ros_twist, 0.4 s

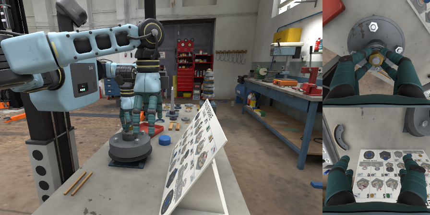R 483 -308 1101, 0 0 -100, 0 100 0, 112, tips 19 -66 131, 19 66 131, -19 66 131, -19 -66 131. L 342 -77 994, 0 0 -100, 62 -78 0, 16, tips 19 15 131, 19 -17 131, -19 -17 131, -19 17 131. Base. Camera 584 -749 1258, -15 96 -25, 99 15 -1

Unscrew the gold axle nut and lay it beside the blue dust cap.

right_twist: {linear: {x: 0.000, y: 0.000, z: 0.000}, angular: {x: 0.00, y: 0.00, z: 0.00}}
right_gripper: {position: 0.112}
right_thumb: {thumb_x: 0.000, thumb_y: 0.000, thumb_z: 0.000}
right_index: {index_x: 0.000, index_y: 0.000, index_z: 0.000}
right_middle: {middle_x: 0.000, middle_y: 0.000, middle_z: 0.000}
right_ring: {ring_x: 0.000, ring_y: 0.000, ring_z: 0.000}
left_twist: {linear: {x: 0.001, y: -0.001, z: 0.001}, angular: {x: 0.00, y: 0.00, z: 0.97}}
left_gripper: {position: 0.000}
left_thumb: {thumb_x: 0.000, thumb_y: -0.022, thumb_z: 0.000}
left_index: {index_x: 0.000, index_y: 0.017, index_z: 0.000}
left_middle: {middle_x: 0.000, middle_y: 0.017, middle_z: 0.000}
left_ring: {ring_x: 0.000, ring_y: -0.013, ring_z: 0.000}
cmd_vel: {linear: {x: 0.000, y: 0.000}, angular: {z: 0.000}}
